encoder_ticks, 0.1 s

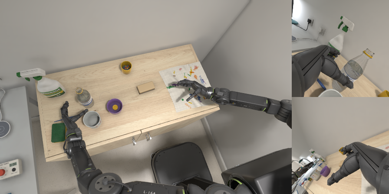R joints 35 34 -72 95 -131 -7 -98, 484 49 160, -8 99 -12, 100 8 0, 81, tips 13 -10 103, 18 90 104, 3 89 105, -11 90 102, -23 86 87. L joints 59 69 -113 53 79 39 105, 552 578 138, 76 -57 -31, -60 -80 0, 81, tips 13 11 103, 18 -89 104, 3 -89 105, -11 -90 103, -23 -88 86. Torso joints 807. Camera 272 404 956, 28 -19 -94, -30 -95 10
2445,2440,1230,3123,555,1972,928,81,13,-10,103,18,90,104,3,89,105,-11,90,102,-23,86,87,2719,2835,760,2656,2946,2489,3242,81,13,11,103,18,-89,104,3,-89,105,-11,-90,103,-23,-88,86,807

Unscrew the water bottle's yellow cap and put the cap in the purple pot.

2445,2440,1230,3123,555,1972,928,81,13,-10,103,18,90,104,3,90,105,-11,90,102,-23,88,85,2762,2934,751,2731,2873,2485,3281,81,13,12,103,18,-90,104,3,-90,105,-11,-90,103,-23,-87,86,807
